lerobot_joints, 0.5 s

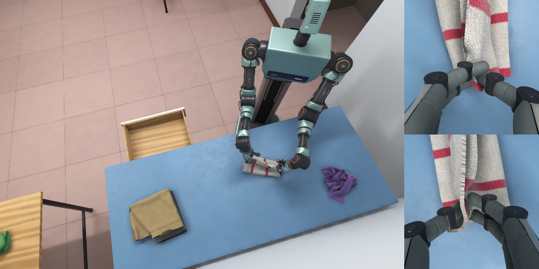R joints 25 -9 78 12 -99 13, 560 -88 888, 4 35 -93, 99 -12 0, 2, tips 0 -16 144, 12 3 147, -12 4 146. L joints 34 -10 66 7 -101 -2, 578 94 889, -4 -26 -97, -99 16 0, 0, tips 0 12 143, 12 12 140, -12 -3 146. Torso joints 788. Base. Camera 1052 -241 2301, -38 -13 -91, -25 97 -4
{"right_j1.pos": 25.3, "right_j2.pos": -9.3, "right_j3.pos": 77.8, "right_j4.pos": 12.3, "right_j5.pos": -99.0, "right_j6.pos": 13.2, "right_grip.pos": 1, "right_thumb_x.pos": 0.0, "right_thumb_y.pos": -15.5, "right_thumb_z.pos": 144.1, "right_index_x.pos": 11.5, "right_index_y.pos": 2.5, "right_index_z.pos": 147.0, "right_middle_x.pos": -11.5, "right_middle_y.pos": 4.0, "right_middle_z.pos": 145.9, "left_j1.pos": 33.7, "left_j2.pos": -10.1, "left_j3.pos": 65.9, "left_j4.pos": 6.7, "left_j5.pos": -100.6, "left_j6.pos": -2.3, "left_grip.pos": 0, "left_thumb_x.pos": 0.0, "left_thumb_y.pos": 12.3, "left_thumb_z.pos": 142.8, "left_index_x.pos": 11.5, "left_index_y.pos": 11.6, "left_index_z.pos": 140.1, "left_middle_x.pos": -11.5, "left_middle_y.pos": -3.1, "left_middle_z.pos": 146.0, "t1.pos": 788.4, "forward.pos": 0.0, "left.pos": 0.0, "turn_left.pos": 0.0}

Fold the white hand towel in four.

{"right_j1.pos": 20.7, "right_j2.pos": -8.9, "right_j3.pos": 80.9, "right_j4.pos": 14.0, "right_j5.pos": -95.0, "right_j6.pos": 10.7, "right_grip.pos": 0, "right_thumb_x.pos": 0.0, "right_thumb_y.pos": 9.9, "right_thumb_z.pos": 130.8, "right_index_x.pos": 11.5, "right_index_y.pos": -20.2, "right_index_z.pos": 133.4, "right_middle_x.pos": -11.5, "right_middle_y.pos": -16.1, "right_middle_z.pos": 134.6, "left_j1.pos": 26.2, "left_j2.pos": -9.0, "left_j3.pos": 74.1, "left_j4.pos": 9.7, "left_j5.pos": -97.9, "left_j6.pos": -0.3, "left_grip.pos": 0, "left_thumb_x.pos": 0.0, "left_thumb_y.pos": -8.8, "left_thumb_z.pos": 131.8, "left_index_x.pos": 11.5, "left_index_y.pos": 19.1, "left_index_z.pos": 134.2, "left_middle_x.pos": -11.5, "left_middle_y.pos": 18.2, "left_middle_z.pos": 133.9, "t1.pos": 788.4, "forward.pos": 0.0, "left.pos": 0.0, "turn_left.pos": 0.0}
